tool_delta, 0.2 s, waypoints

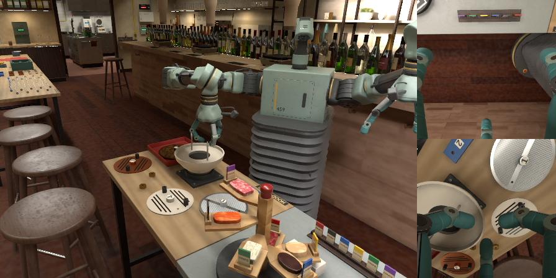R 4 425 1023, 0 100 1, -67 1 -74, 34, tips 0 -25 133, 22 12 133, -22 12 133. L 483 270 705, 0 100 0, -89 0 46, 142, tips 0 82 147, 71 -41 147, -71 -41 147. Base. Camera 1411, 0 37 93, 100 0 0

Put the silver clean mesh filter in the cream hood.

R552523532499501492499t500500500i500500500m500500500 L500500500 B500500500
